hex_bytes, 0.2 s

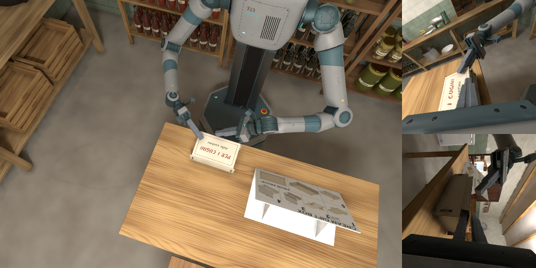R 21 1217 545, 58 10 -81, -5 -99 -16, 13. L 107 1187 555, -81 57 10, 30 26 92, 0. Base. Camera 1305, 2 91 42, 100 -2 0

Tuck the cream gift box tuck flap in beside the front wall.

80D80A7F5800800800E667C77C5829800800800FFF800800800
